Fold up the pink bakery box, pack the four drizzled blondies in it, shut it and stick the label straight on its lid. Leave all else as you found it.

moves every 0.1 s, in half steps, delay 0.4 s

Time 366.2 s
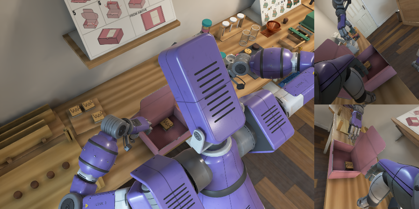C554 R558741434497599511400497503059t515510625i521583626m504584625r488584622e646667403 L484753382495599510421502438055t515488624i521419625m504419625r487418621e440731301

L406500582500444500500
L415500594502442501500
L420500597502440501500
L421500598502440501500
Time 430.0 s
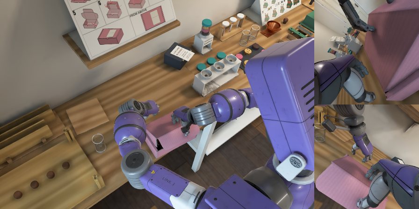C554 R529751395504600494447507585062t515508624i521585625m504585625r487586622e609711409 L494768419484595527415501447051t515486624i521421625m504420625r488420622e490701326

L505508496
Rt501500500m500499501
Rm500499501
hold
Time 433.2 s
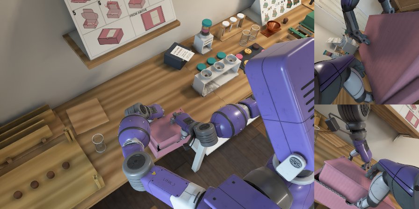C554 R528761398489597519450478584067t515507625i521588625m504590625r487584622e612718405 L499773418484595527414500448050t515486624i522421625m504420625r488420622e491703326

R502502501485500491500t501507499i500493500
R501502498483500489500t501509499i500492500m500495500r500498500
R501504498483500489500t500511499i500491500m500493500r500497500
R501506498483500489500t500507500i500492500
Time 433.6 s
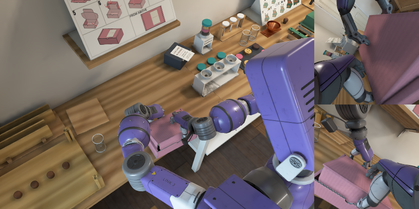C554 R528760397494599511449487585068t515507625i521589625m504591625r487587622e611716407 L499773418484595527414500448050t515486624i522421625m504420625r488420622e491703326

R501508498483500489500t500504500i500493500m500494500
R502508497483500489500t500503500i500494500 Li500500499
R502512497483500489500t500502500i500495500m500496501 Li500501499
R502514497485500491500t500502500i500496500
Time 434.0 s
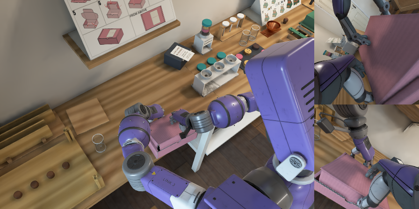C554 R528760398500600500449500586065t515510624i521588625m504591624r488582622e610714407 L500773418484595527414500449051t515486624i521420626m504420625r488420622e491703326

R504518495t500501500r500499500
R502520494t500497500i500503500m499498500r500506500
R502518494t500495500i500505500m499499500r500508500
R502514497500500500500r500507500
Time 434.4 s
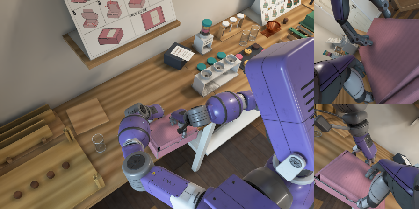C554 R528761397506599490450511586063t515509624i521585625m505589625r488581622e609714407 L500773418484595527414500449050t515486624i521421625m504420625r488420622e491703326

Rm500499501
hold
R501506498
Ri500502501
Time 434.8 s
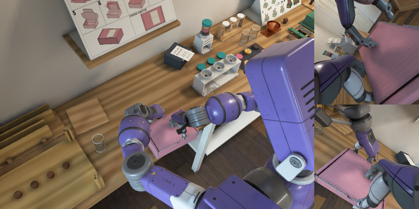C554 R528763397507599489450513585066t515507624i521586625m504589625r488587622e609715407 L500773418484595527414500449050t515486624i521421625m504420625r488420622e491703326

R504506498498500499500 L499496502
R516500495511500506500 L492470504
R530494490525500514500i499502500e529504505 L484442505
R537488491533500520500e535504504 L478424496498500496500
R537492491534500521500i500499500 L473424479495498491500
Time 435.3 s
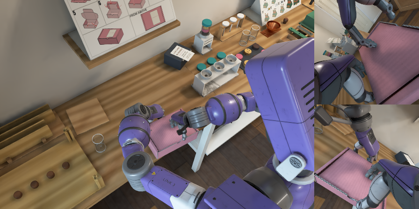C554 R528763397506599489450512585068t515505624i521588625m504588625r487589622e609715407 L499773418484595527414500449050t515486624i521421625m504420625r488420622e491703326

R529506495534500518500m500501500 L464438445488496483500
R522520497535500520500 L456450413483496477500e458472437
R518524499535500520500 L453454398481494473500e459476428
R517524501533500520500 L457458401484494472500e467482432
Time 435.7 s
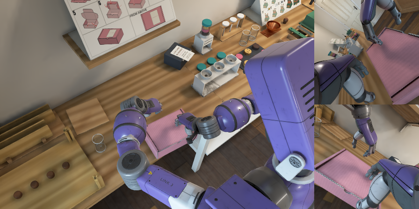C554 R534762396495600508449490586069t515505624i521590626m504588626r487589622e615716407 L496760417486595526414501449050t515486624i521421625m504420625r488420622e487698325

R511522506526500515500 L467466419486496476500
R504516511517500511500 L475478440488498483500
R494506518508500506500 L486490469493498489500
R489502524503500502500 L494498488
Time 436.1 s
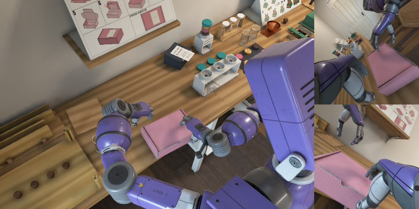C554 R538765396481592533453462579069t515505624i521589626m504589626r487589622e620720405 L487749399501599515417509445050t515486624i521421625m504420625r488420622e479692313

R486500525
R486500525i500500499e491490508
R486500525e491488508
R486500522t500502500e494492505
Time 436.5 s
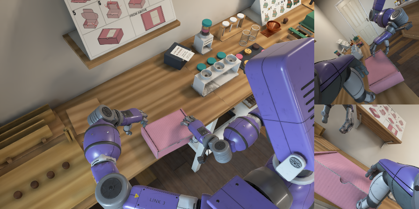C554 R538768400474587543456450575069t515505624i521589626m504589626r487589622e622723403 L483745388511599509419514442050t515486624i521421625m504420625r488420622e476691304

R491500515t500503500
hold
Rt501503500
hold
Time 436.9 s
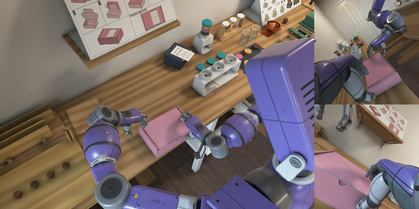C554 R535767404474587543456450574070t515503624i521588625m504589626r487589622e621721405 L483745388511599508419514442050t515486624i521421625m504420625r488420622e476691303

R501496498i500496500m500497499r500497500
R510470490t500501500i500490500m500492499r500492500
R519442485i500487500m500488500r500488500
R525426497500498500500i500489500m500488500r500488500e520470523
R527426524500496500500t500508500i500499500m500501500r500495500e534454531
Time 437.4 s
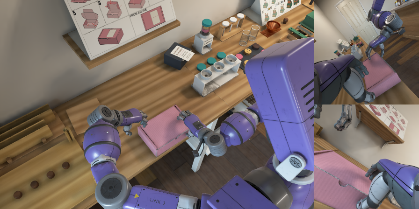C554 R535768406474587543456450574069t515505624i521589625m504589626r487589622e621720405 L483745388511599508419514442050t515486624i521421625m504420625r488420622e476691304

R525440565500492500500t501524498i500493499m500499499r500498500e560438534
R523450604502488501500t500505500i500498500m500497500r500498500e584424532
R526456624502486501500t500504500m500496500r500498500e590422524
R527460625502486501500t500498501m500499501e586428513
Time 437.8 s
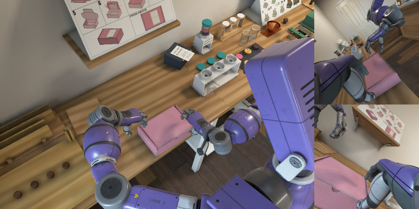C554 R538757404474587543456450574056t515506624i521576625m504577625r488578622e624717408 L483745388511599508419514442050t515486624i521421625m504420625r488420622e476691304

R529466623502484501500t501516498i500493499m500499500e577438502
R533474627502484501500t500501500i500500501e569446495
R539486626502484501500t500505499i500497500m500497499e557458491
R543494624502484501500t499494501i500504501m500499500e540470491
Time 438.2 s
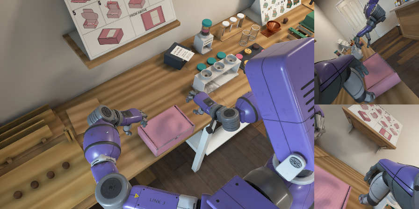C554 R543747420471586542451449571040t515519624i521572625m504576625r488575622e639702414 L483745388511599509419514442050t515486624i521421625m504420625r488420622e476691304

R543498621500484503500e526478492
R542502619500484503500i500503500e511486499
R534502597502486501500
R526500571502490501500
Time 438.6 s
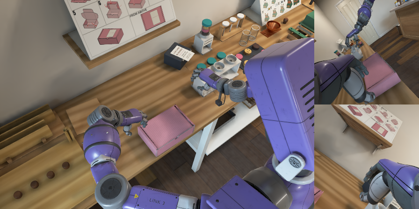C554 R550740450466586538442448563034t515524624i521571625m504574625r488574622e654691414 L483745388511599508420514442050t515486624i521421625m504420625r488420622e476691303

R513498538
hold
hold
R498500499
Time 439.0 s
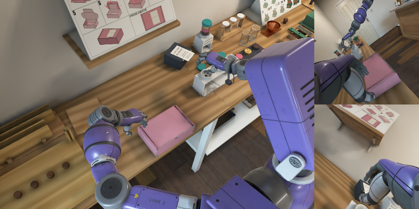C554 R559740474460585535436447556038t515521624i521573625m504573625r488574622e657687413 L484745388511599508420514442050t515486624i521421625m504420625r488420622e476691303

hold
hold
B503498500
B513492500
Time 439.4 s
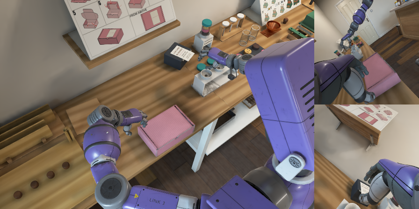C554 R560740479459585534435447555038t515521624i521573625m504573625r488574622e656687413 L483745388511599508420514442050t515486624i521421625m504420625r488420622e475691303

B525483500
B536475500
B540472500
B540472500
B533477499
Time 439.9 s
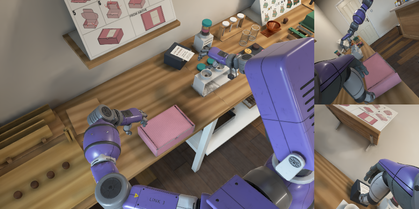C554 R560739480459584535436446555038t515521624i521573625m504573625r488574622e656687416 L483744389511599509419514442050t515486624i521421625m504420625r488420622e475691306

B522485499
B510493500
hold
hold
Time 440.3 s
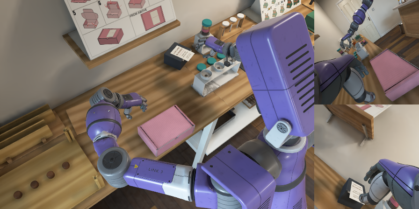C554 R559740501459585534436447555038t515521624i521573625m504573625r488574622e655687435 L482745411511599508419514442050t515486624i521421625m504420625r488420622e474691325

hold
hold
hold
hold
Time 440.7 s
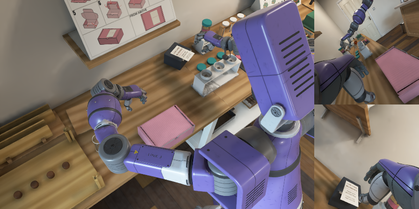C554 R559740509459585534436447555038t515521624i521573625m504573625r488574622e655687443 L482745418511599508419514442050t515486624i521421625m504420625r488420622e474691333

hold
R486526512
R472552524
R470564522
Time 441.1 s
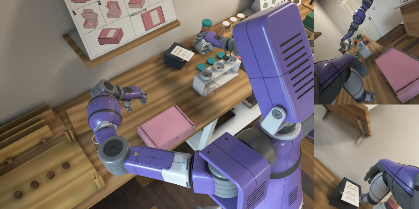C554 R559740508459585534436447555038t515521624i521573625m504573625r488574622e655687442 L482745417511599508419514442050t515486624i521421625m504420625r488420622e474691332

R478554519
R483548515
R486544512501500498500
R491528505
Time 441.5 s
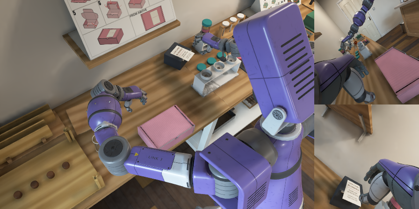C554 R556745510459585534435447555038t515521624i521573625m504573625r488574622e650692443 L482745417511599508419514442050t515486624i521421625m504420625r488420622e474691332

R496508502500500500500
R500500500
hold
hold
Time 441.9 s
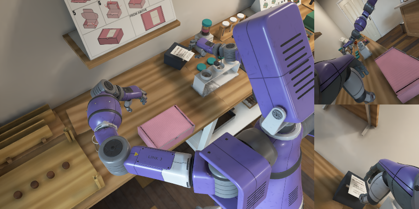C554 R552756514460585534435447555038t515521624i521573625m504573625r488574622e642701442 L482745417511599508419514442050t515486624i521421625m504420625r488420622e474691333

hold
R496508505
R491518508
R490522510
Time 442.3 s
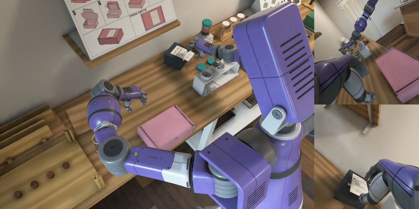C554 R551757514460585534435447555038t515521624i521573625m504573625r488574622e641702442 L482745417511599508419514442050t515486624i521421625m504420625r488420622e474691333

R490520510
R490520510
R488520509
R495512506
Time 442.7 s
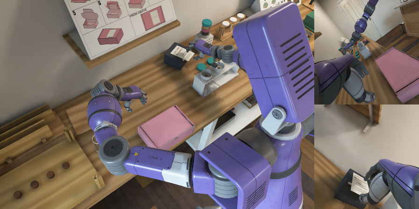C554 R550760515460585534435447555038t515521624i521573625m504573625r488574622e639704442 L482745417511599508419514442050t515486624i521421625m504420625r488420622e474691333

hold
R500500500
hold
Rt500503500i500497500m500498500r500497500
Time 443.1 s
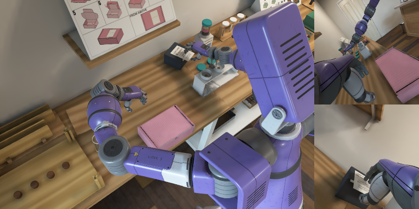C554 R548764517459585534435447555038t515521624i521573625m504573625r488574622e634708441 L482745417511599508419514442050t515486624i521421625m504420625r488420622e474691333

Rt500505500i500495500m500496500r500495500
Rt500505500i500495500m500496500r500495500
Rt500505500i500495500m500496500r500495500
Rt500504500i500495500m500496500r500495500
Rt500504500i500495500m500496500r500495500
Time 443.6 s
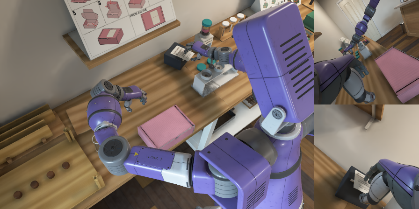C554 R548764517460585534435447555036t515522624i521572625m504572625r488572622e633708441 L482745417511599508419514442050t515486624i521421625m504420625r488420622e474691333

Rt500504500i500495500m500495500r500495500
Rt500504500i500495500m500495500r500495500
Rt500504500i500495500m500495500r500495500
Rt500504500i500495500m500495500r500495500
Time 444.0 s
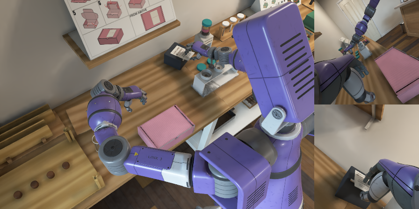C554 R548764517460585534435447555024t515528624i521565625m504567625r488566622e633708441 L482745417511599508419514442050t515486624i521421625m504420625r488420622e474691333

Rt500504500i500495500m500495500r500495500
Rt500505500i500494500m500495500r500494500
Rt500505500i500494500m500498500r500494500
Rt500502499i500498499r500495500
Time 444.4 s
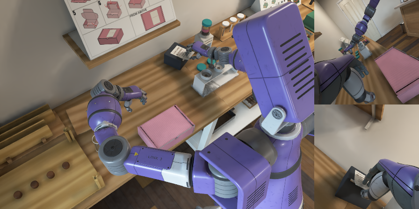C554 R548764517460585534435447555013t515532624i521559626m504561625r488560622e633708441 L482745417511599508419514442050t515486624i521421625m504420625r488420622e474691333

Rt501506498i499497498r500498499
Rt501507497i499496498m500499499r500497499
R500502500
R500496500
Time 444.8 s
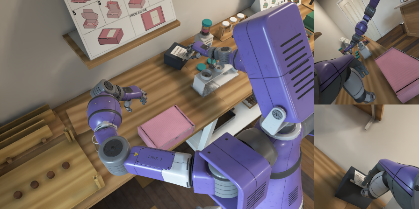C554 R548764517459585534435447555008t515534625i521555627m504558626r487555623e634708441 L482745417511599508419514442050t515486624i521421625m504420625r488420622e474691333

R499488502
R499480504499500502500t501504499r501496498
R499474504502500504500
R499470504504500505500t500502500
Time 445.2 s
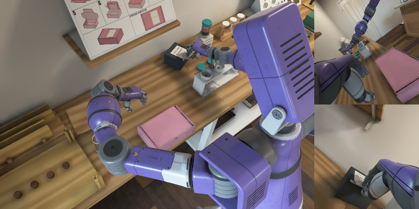C554 R548763517459585535435447554005t515536624i521554625m504557625r487554623e634708441 L482745417511599508419514442050t515486624i521421625m504420625r488420622e474691333

R499468504507500508500t499501500r500501500
R498464503510500510500t500502499
R497466500512500514500m500499500
R497466500514500518500
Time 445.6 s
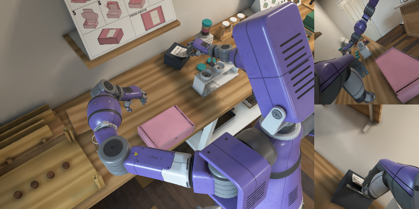C554 R547759518458584535436445554002t516539623i520553625m504557625r488551621e635706442 L482745417511599508419514442050t515486624i521421625m504420625r488420622e474691333

R501468498515498519500t500502500
R503470500518500519500
R503470500517500521500
R504466495517500521500i500498499
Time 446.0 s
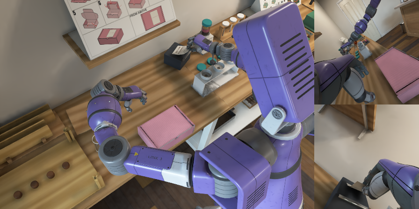C554 R547751519451577541441436550000t515540623i520552625m504556625r488552621e637709440 L482745417511599508419514442050t515486624i521421625m504420625r488420622e474691333

R505458494517500521500
R509450492517502518500
R510450490513500515500
R506468492
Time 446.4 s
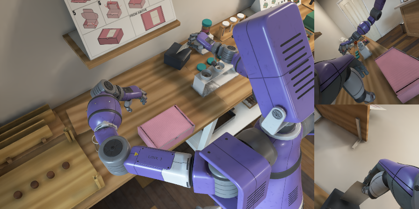C554 R547744519441564549451423541000t515540623i520552625m504556625r488552621e637721433 L482745417511599508419514442050t515486624i521421625m504420625r488420622e474691333

R501488496502500504500
hold
hold
R487502467500506500500 L502504474500498500500t500497500i500502500m500503500r500503500
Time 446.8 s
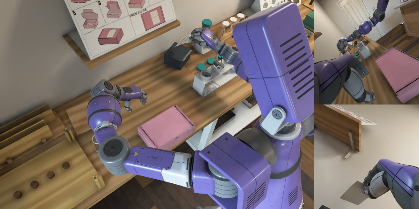C554 R549733517434551555461414532000t515540623i521552625m504556625r488552621e636728427 L482745417511599508419514442050t515486624i521421625m504420625r488420622e474691333

R478504430500514500500 L504508445500496500500t500495500i500505500m500505500r500505500
R468506397500520500500 L504512417500492500500r500505500
R465504382500524500500e482568405 L506512404500492500500t500499500i500501500m500501500r500504500
R463504378500526500500e466566393 L506514404500492500500t501491499i500504500m500502500
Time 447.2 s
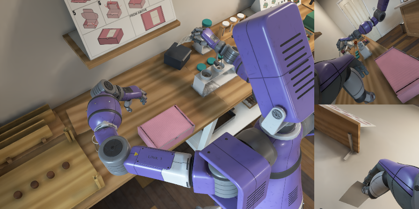C554 R549732517434550556462413532000t515540623i521552625m504556625r488552621e637728426 L482745417511599508419514442050t515486624i521421625m504420625r488420622e474691333

R464504379502526501500e448562381 L506514411498492499500t500499500i500501500
R463508378500524500500e444550379 L505512425498494499500t501494500i500503500m500502500
R464506379501522498500e460530401 L503508447501496498500t501486498i500508499m500506499
R466506383503518500500t501502500e482516428 L502504471t500501500i500500501m501500500
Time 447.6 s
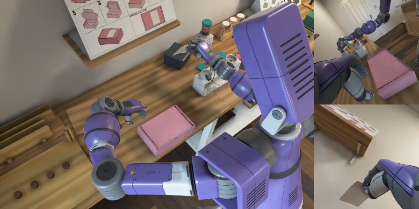C554 R543734498442550564466414537000t515540623i521552625m504556625r488552621e636740411 L483747402510599509422514439042t515482624i521425625m504425625r488425622e471691315

R471508390505512504500e499508456 Lm500499500
R474508396505506504500e513502480 L502500501498500499500
R475510395506502502500m500499500e517498498 Li500498500
R477510396508500503500e514498511
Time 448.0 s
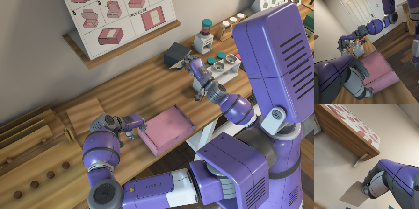C554 R535735468456550574474413543000t515540623i521552625m504556625r488552621e626750387 L484750385510599510426514435026t516471623i521431625m504429625r488426622e472688298

R478512394508500503500t500503499e506498512
R477512396506500502500e493502492
R477512396506498502500m500499500 L499498502
R478516397506498502500
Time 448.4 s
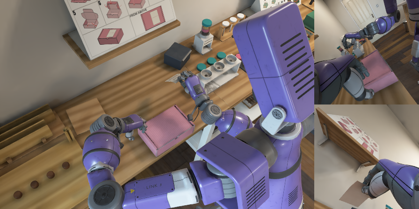C554 R530736446458546578479411540000t516540624i521552625m504556625r488552621e628751381 L484750385511599509426514435037t515479624i521427626m504427625r488426622e472688297

R479516400508500503500e477502480
R482524418i500497500e474500510
R487536442t501503499e477498523
R493544460e483498519
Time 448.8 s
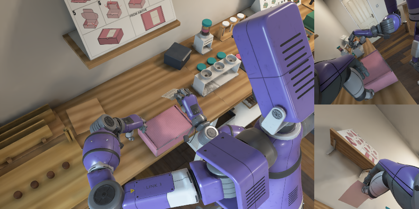C554 R525738423457541580481409536000t515540624i521553625m504555625r488552621e627751379 L484750385511599509426514435037t515479624i521427626m504427625r488426622e472688297

R499544472t501504499i500497499m500499500e491498508
R503540480
R505536486
R507534490i500497499e501500506
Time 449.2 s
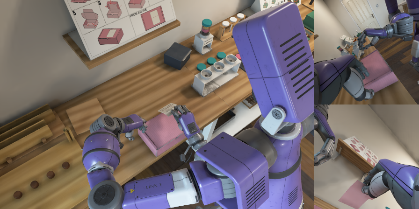C554 R522744407456538582483407533000t516540624i521552625m504555625r488552621e622752378 L484750385511599509426514435037t515479624i521427626m504427625r488426622e472688297

R506528492e497498518
R505526494e496498512
R504524495500500500500
R504522495
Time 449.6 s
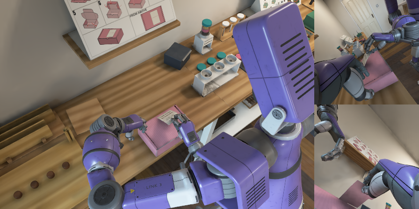C554 R523752403456538582482407533000t516540624i521552625m504555625r488552621e621751378 L484750385511599509426514435037t515479624i521427626m504427625r488426622e472688297

R504520495
R501512498
hold
R500500500
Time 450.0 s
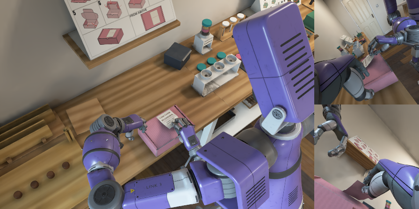C554 R524758401456537582482407533000t516540624i521552625m504555625r488552621e620751380 L484750385511599509426514435037t515479624i521427626m504427625r488426622e472688297

hold
hold
hold
R500496497500498500500 L526504525496502505500
